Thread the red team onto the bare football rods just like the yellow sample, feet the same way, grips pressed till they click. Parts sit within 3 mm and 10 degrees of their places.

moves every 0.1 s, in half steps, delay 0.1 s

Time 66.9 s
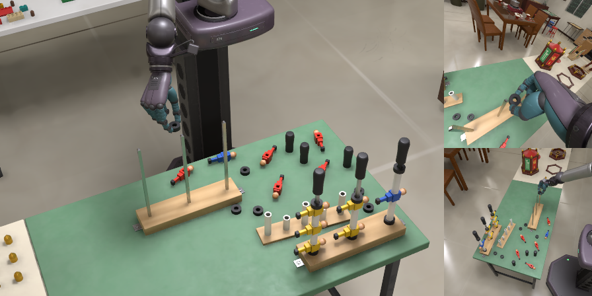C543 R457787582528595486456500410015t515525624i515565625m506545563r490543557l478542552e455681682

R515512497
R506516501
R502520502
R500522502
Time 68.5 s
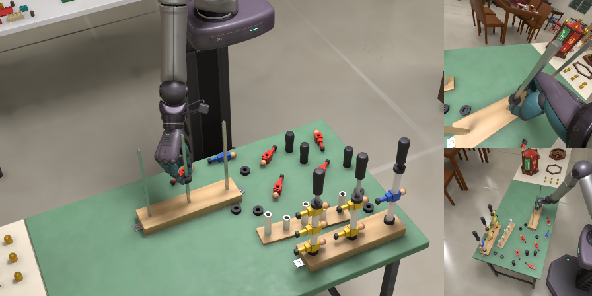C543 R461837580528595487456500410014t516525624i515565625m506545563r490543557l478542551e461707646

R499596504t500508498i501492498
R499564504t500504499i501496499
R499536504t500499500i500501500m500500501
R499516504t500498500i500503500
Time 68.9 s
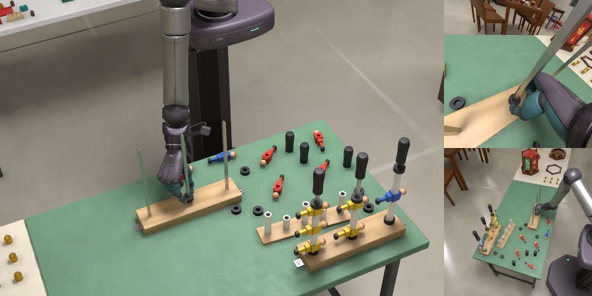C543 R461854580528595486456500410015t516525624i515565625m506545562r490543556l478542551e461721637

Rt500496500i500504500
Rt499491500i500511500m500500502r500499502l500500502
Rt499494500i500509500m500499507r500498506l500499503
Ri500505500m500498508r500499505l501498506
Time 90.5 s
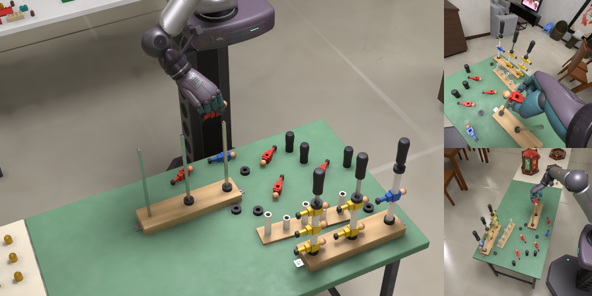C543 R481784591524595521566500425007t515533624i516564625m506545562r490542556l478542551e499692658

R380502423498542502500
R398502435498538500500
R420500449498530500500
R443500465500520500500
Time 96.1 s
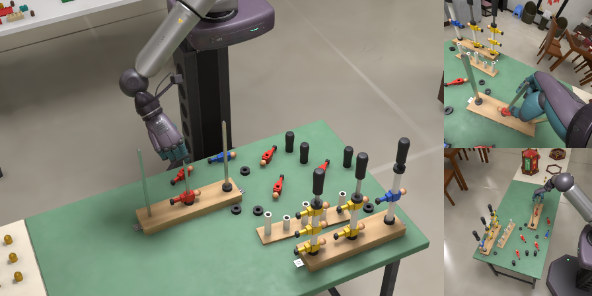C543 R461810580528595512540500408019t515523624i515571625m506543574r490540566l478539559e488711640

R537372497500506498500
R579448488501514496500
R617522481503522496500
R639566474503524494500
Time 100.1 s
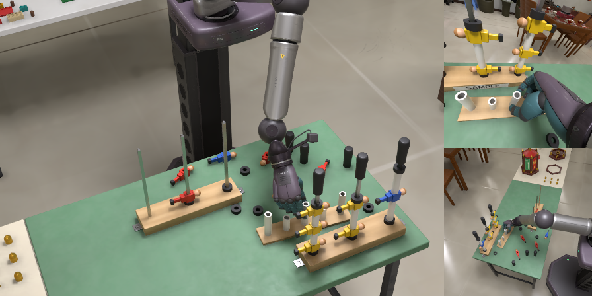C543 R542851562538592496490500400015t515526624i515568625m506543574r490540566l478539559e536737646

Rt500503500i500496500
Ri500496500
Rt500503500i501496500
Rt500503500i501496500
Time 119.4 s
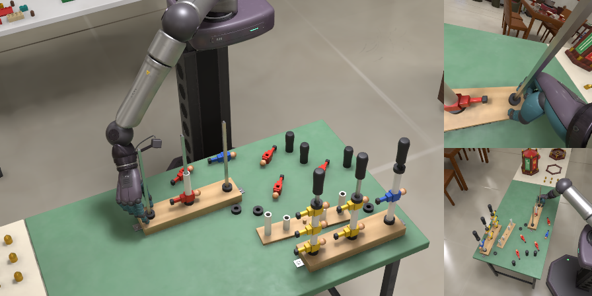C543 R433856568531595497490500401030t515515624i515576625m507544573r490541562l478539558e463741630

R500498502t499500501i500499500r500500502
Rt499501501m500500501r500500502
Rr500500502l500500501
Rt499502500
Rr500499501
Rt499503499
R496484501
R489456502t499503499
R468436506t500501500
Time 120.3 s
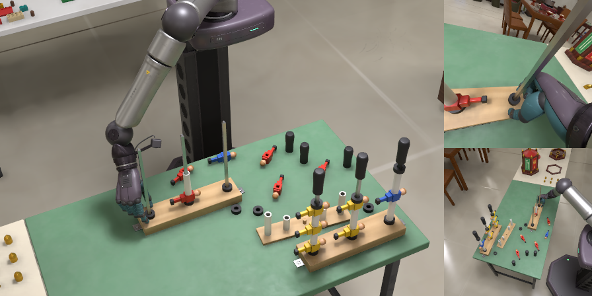C543 R433856568531595497490500401027t515517624i515575625m507544574r490540566l479539560e463741630

R441432514
R425442535500492500500t501501500i500498500
R425454566500480498500t501507499i500492499m500500498r500500499l500500499
R439466601500466498500t501503500i500497500m500500499r499500500
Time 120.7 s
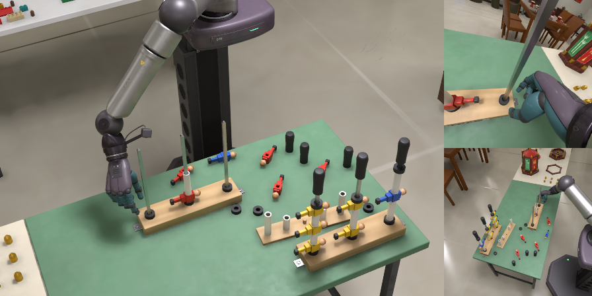C543 R426846570530595497491500400026t515518624i515575625m507544575r490540566l479539560e461735632

R457478635500454500500t501509499i501492499m500500498r500500499l500500498
R487488652500444500500t500499501i500502501m500500501r500500501l500500501
R518498656500434500500
R559512643500430498500
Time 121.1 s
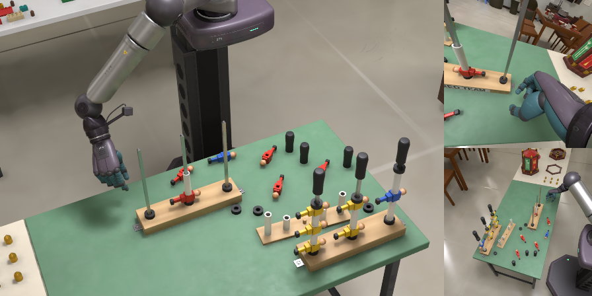C543 R418842588530595504513500401016t516525624i516568625m507544573r490540565l478539559e453732636

R596526619500428498500
R626536588500430498500e537498486
R642542560500436500500
R635540539500446500500
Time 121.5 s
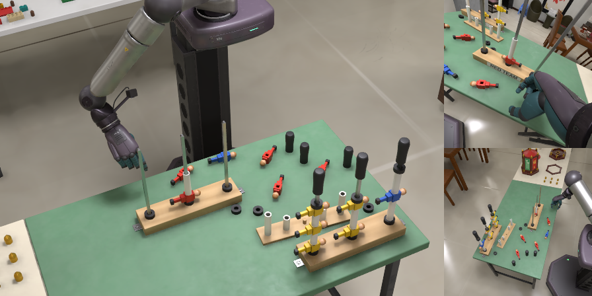C543 R429846609527595515549500413021t515522625i515572626m507544574r490540566l478539560e454730636

R619536526500456500500
R592528519502466500500
R567520514502476498500
R543512510500486498500
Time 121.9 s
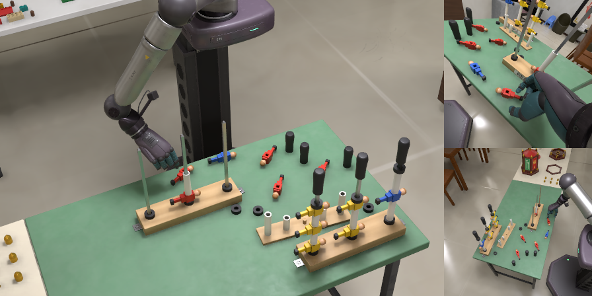C543 R449852614522595522571500429021t515522625i515572626m507544574r490540566l478539560e463731633

hold
hold
R504500503500498500500
hold
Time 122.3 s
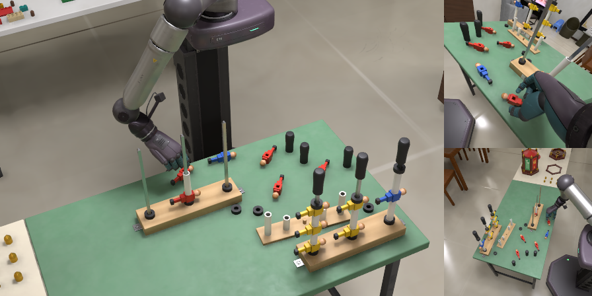C543 R454853615521595523575500434021t515522625i515572626m507544574r490540566l478539560e466732632

hold
R507502497
R511508494
R514518492
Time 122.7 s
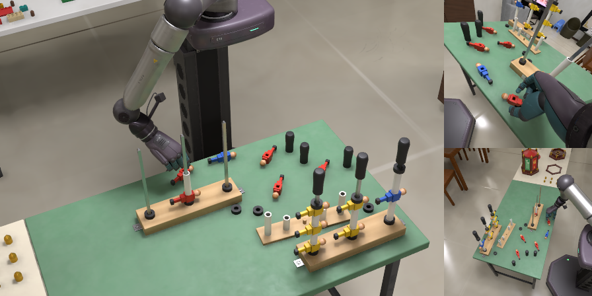C543 R454853615521595523575500434021t515522625i515572626m507544574r490540566l478539560e466732632

R511528494
R507538497
R504542499t500507500i500494500
R502536502
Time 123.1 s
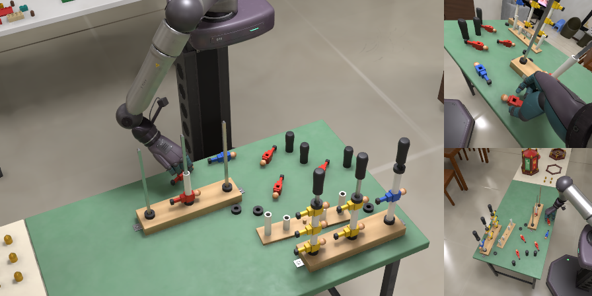C543 R456857614521595523575500434021t515522625i515572626m507544574r490540566l478539560e466735631

R500524502i500493500
R500512502t500506500i500493500
Ri500493500
Rt499502500
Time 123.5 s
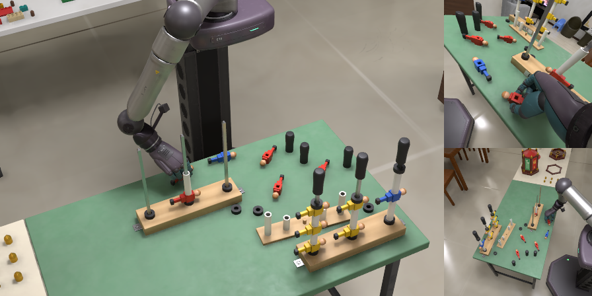C543 R456862614521595524575500434010t515529625i516565626m507544574r490540566l478539560e465739630

Rt500507498i501492498m500500499r500500499l501500499
Rt501513496i502486495m500500497r500500497l501500497
Rt502519494i503482493
Rm500500497r500500497l501500497
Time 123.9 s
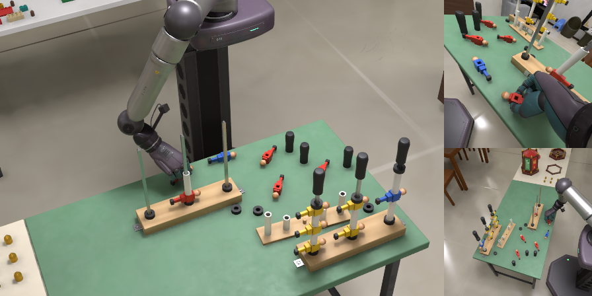C543 R456863614521595523575500434008t515530625i515562626m507544573r490540565l479539559e465739630

Rt501520494i503481494m500500497r500500497l501500497
Rm500500497r500500497
Rm500500497r500500497l500500498
R500482500i503481493m500500497r500500497l500500498
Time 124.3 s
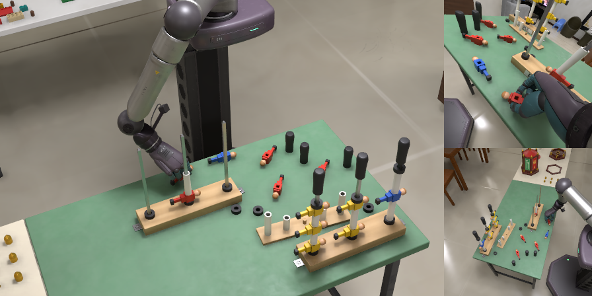C543 R456863614521595523575500434007t515531625i515562626m507544569r490540561l479539555e465739630

R498450498
R491410484500504500500t502519494m500500497r500501498l500501498
R480378464500510500500
R469360446500514500500m500500497r499501498
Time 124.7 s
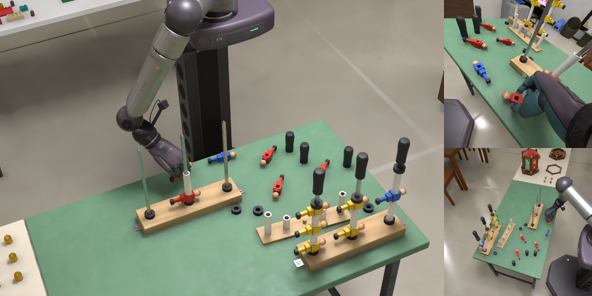C543 R456857613521595523575500434007t515530625i515562626m507544566r491540558l479539553e466734631

R463350432500516500500
R460348428500518500500m500501498r500501499l500501499
R458346427500518500500
R460348428500518500500
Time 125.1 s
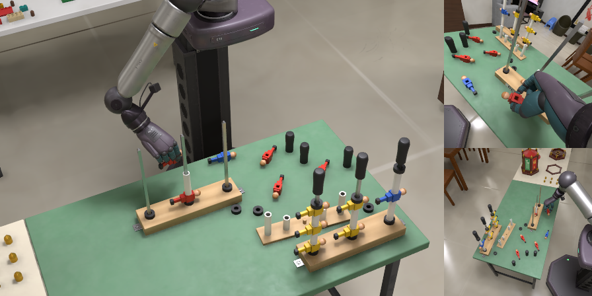C543 R451834603522595521569500428008t515530625i515562626m507544563r490541557l479540552e469720636

R460348428500518500500i503482493r499502499l500501499
R459348425500520500500
R457350421500520500500
R453362414500522500500
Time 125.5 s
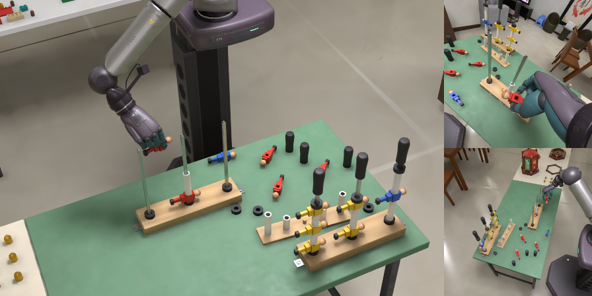C543 R444809590524595519561500421008t515530625i515562626m507545563r490543556l478542551e471711641

R446378405500524500500
R445404401500526500500
R446434403500526500500
R456462419498522500500
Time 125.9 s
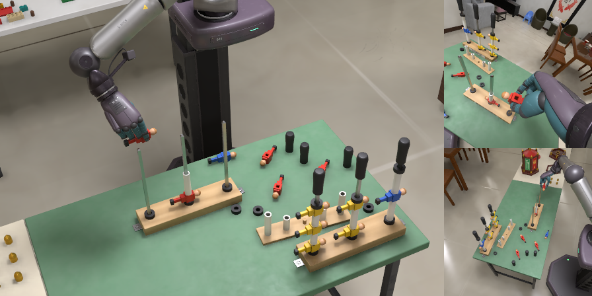C543 R436789575526595516551501414008t515530625i515562626m507545563r490543556l478542551e468710642

R466482439498516500500
R479492462498510500500
R489496480
hold
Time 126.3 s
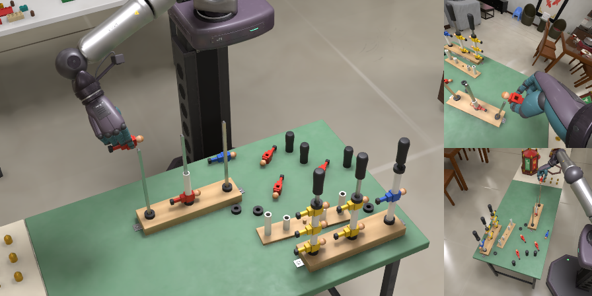C543 R429785563528595513542500409008t515530625i515562626m507545563r490543556l478542551e462717639

R500498500
hold
hold
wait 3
R513500517500502500500
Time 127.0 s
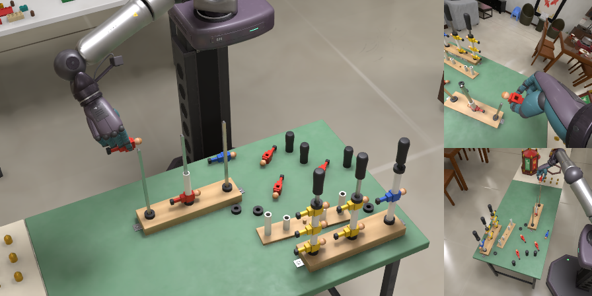C543 R429785562528595513541500409008t515530625i515562626m507545563r490543556l478542551e462717639

R525502531
R532508536
R528514534e526468513
R518518524
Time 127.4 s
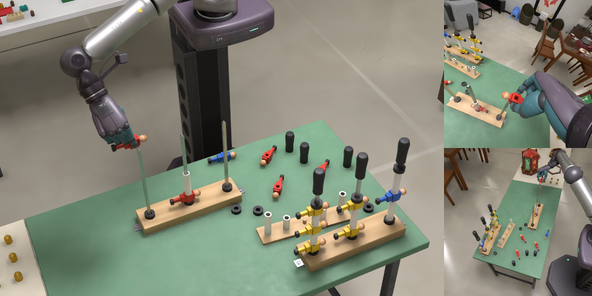C543 R432785566528595512540500408008t515530625i515562626m507545563r490543556l478542551e465714640

R510520512500500500500
R503520507
R502520502
R502522502
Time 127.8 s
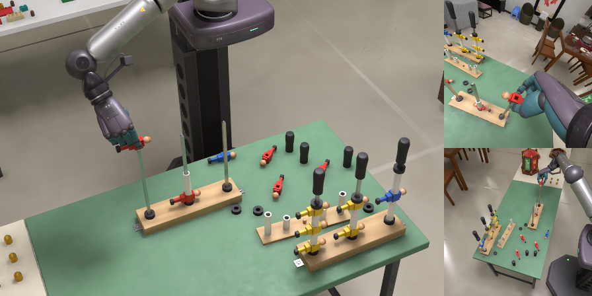C543 R434789568528595513540500408008t515530625i515562626m507545563r490543556l478542551e467712641

R501526504
R501544504
R502564502
R500596502
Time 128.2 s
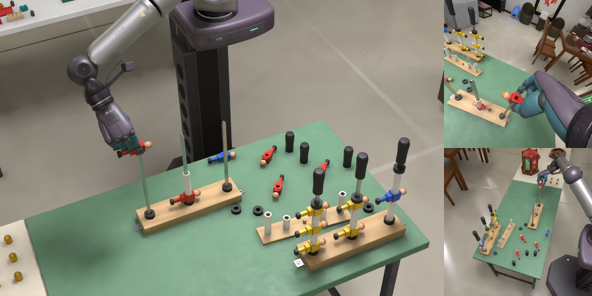C543 R434794568528595513540500408008t515531625i515562626m507545563r490543556l478542551e466714640

R500620502
R499640504
R501648504
R501652504
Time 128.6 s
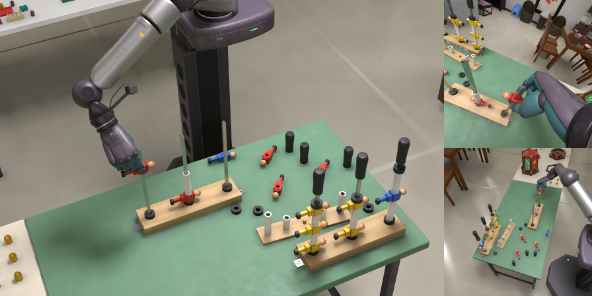C543 R434814568529595513540500408008t515530625i515562626m507545563r490543556l478542551e464722636

R502652502
R502646502
R501634504
R501608504
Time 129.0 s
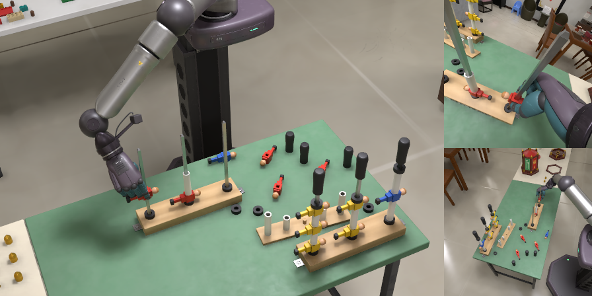C543 R434838568529595513540500408008t515530625i515562626m507545563r490543556l478542551e460737632

R501580504t501515496i502486496
R500550502t501505499i501495499
R502528502t500499500i500501500
Rt500496500i500503500
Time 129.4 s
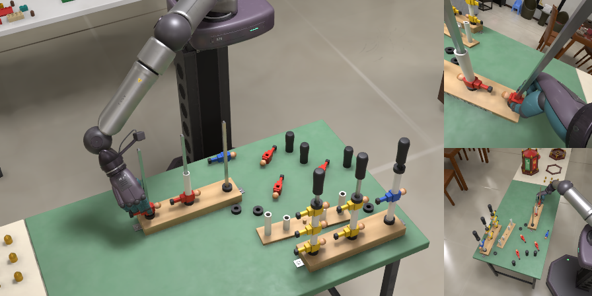C543 R434851568529595513540500408009t515530625i515563626m507545563r490543556l478542551e458749631

Rt500495500i500504500
Rt500490499i500510499m500499505r500498504l500498504
Rt500493499i500507499m500499504r500499504l500499503
Rt500497500m499500506r500498507l501498506
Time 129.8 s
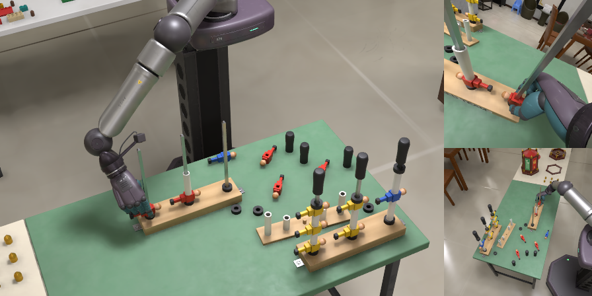C543 R434852568528595513540500408019t515523625i515570626m507544565r490542558l478541552e457750631

Rm499500506r500500504l501499503
R500478502t500505500i500497500m500499507r500499506l501499505
R500446502t501511498i501491499m500499503r500500502l501500502
R500404502t500504499i500498500m500500503r500499503l500500502
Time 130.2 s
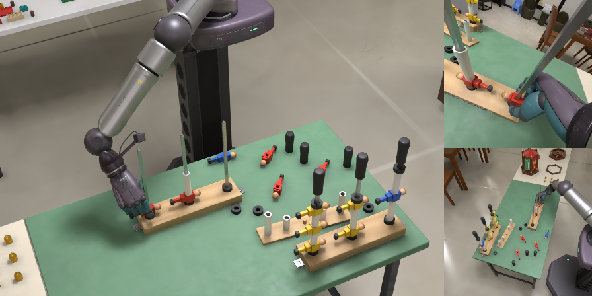C543 R434851568528595513540500408019t515523625i515571625m506543573r490541564l479539558e457749631

R502366502t500497500i500502500l500500501e520404512
R502340502t499494501
R501328504
R501324504
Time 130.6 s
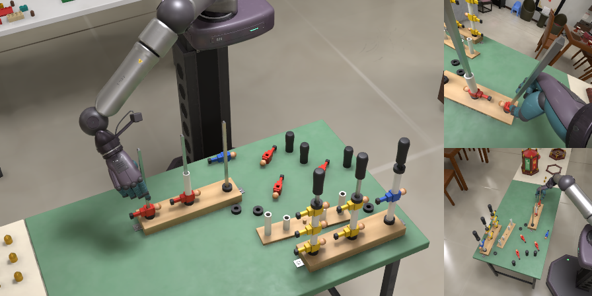C543 R434830568528595512540500408019t515523624i516571625m506544574r490540566l478539559e460736632

R501324504
R504324503
R511326504500502500500
R544352504500506500500
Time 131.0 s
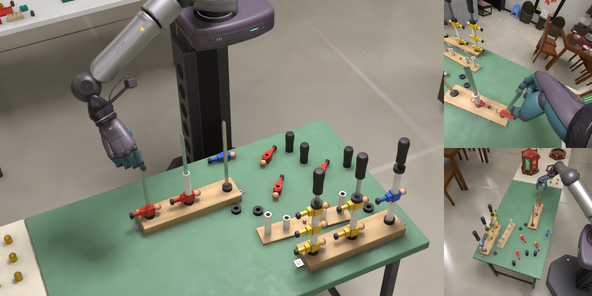C543 R434802568528595512540500408020t515523624i516571625m506544574r490540566l478539559e465720637

R593400505500512498500
R637450505500516498500
R662486503500518498500e608432544
R670512504500520498500
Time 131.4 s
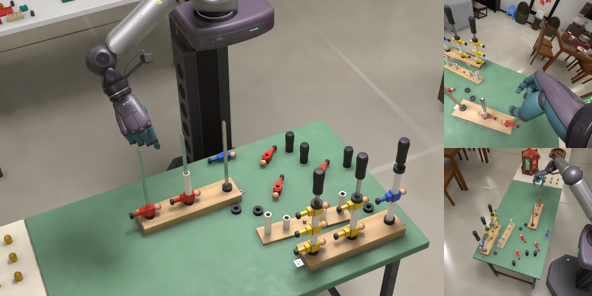C543 R449787568529595510534500406020t515523624i516571625m506544574r490540566l478539559e477706643

R668532506500520498500
R663552507502520498500
R659568507500518498500
R653580505500518500500
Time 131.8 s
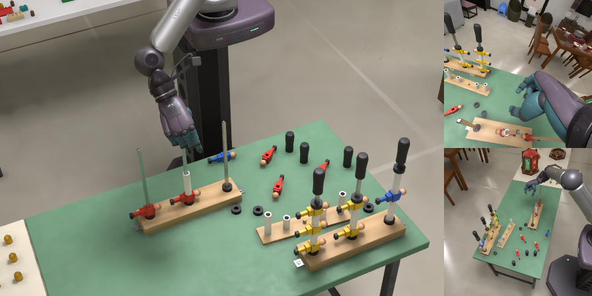C543 R475792568532595507523500403020t515523624i516571625m506544574r490540566l478539559e493699650

R647590506500518500500
R645596506500518500500
R643598506500518498500
R641598505500518498500
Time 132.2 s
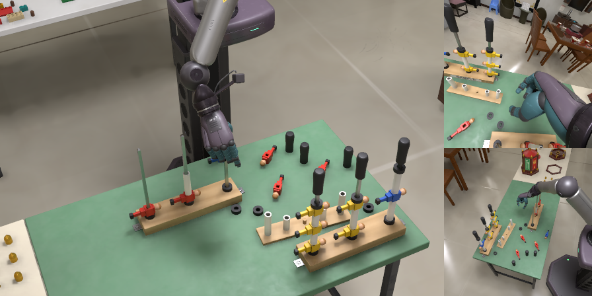C543 R500807568533594504513500401020t515523624i516571625m506544574r490540566l478539559e505700651

R641600505500518500500
R641600507500516500500
R643600506500516500500e590570496
R641598505500516498500e597580501
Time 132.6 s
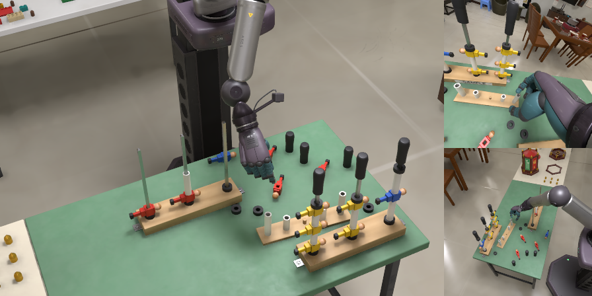C543 R523823568533594501504500400020t515523624i516571625m506544574r490540566l478539559e516707650

R637598505500518498500
R627590505500516498500
R613580506498514500500
R589562504498512500500
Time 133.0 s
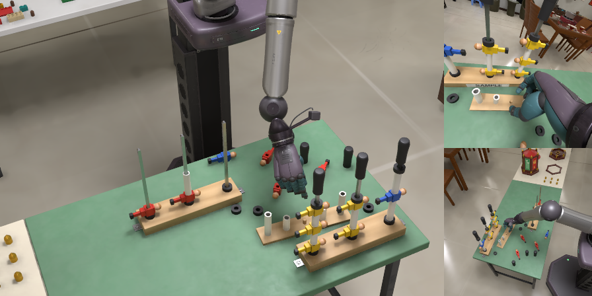C543 R545838568534594499495501400020t515523624i516571625m506544574r490540566l478539559e531720650

R564544504
R538526503
R518514501
R506504501
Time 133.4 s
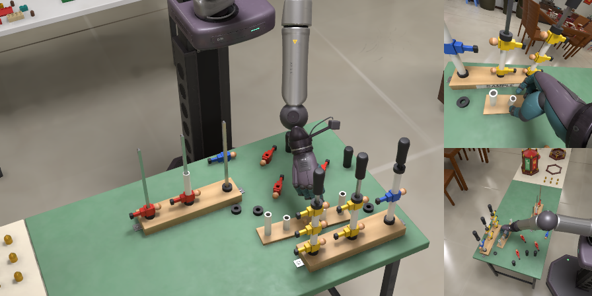C543 R555846569534594497491500400020t515523624i516571625m506544574r490540566l478539559e540729653

R500500502500502500500
R498498502
hold
hold
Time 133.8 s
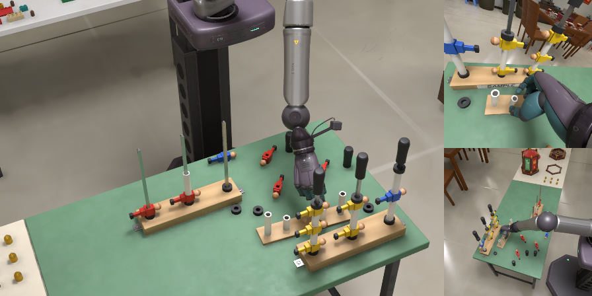C543 R556846569534594497490500401020t515523624i516571625m506544574r490540566l478539559e541730653

hold
hold
R496498499
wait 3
R495504493
R494508487
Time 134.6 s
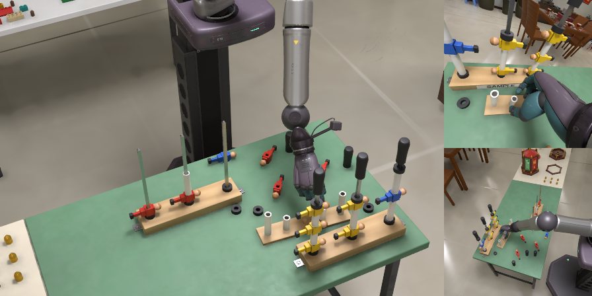C543 R556846569534594497490500401020t515523624i516571625m506544574r490540566l478539559e541730653

R495520485
R496528487
R499540494
R498546498t500506500i499496500e515552495
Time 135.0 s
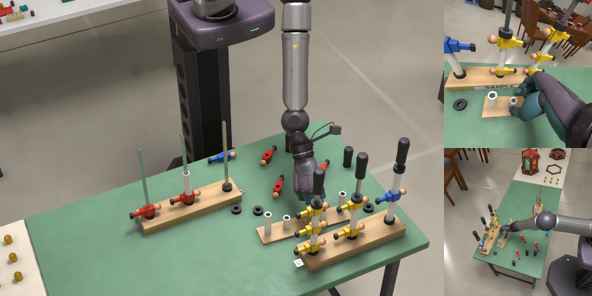C543 R555849566534594497490500401020t515523624i516571625m506544574r490540566l478539559e539732651

R498540500
R498528502t500506500
Rt500505500i500496500
Rt500504500i500496500
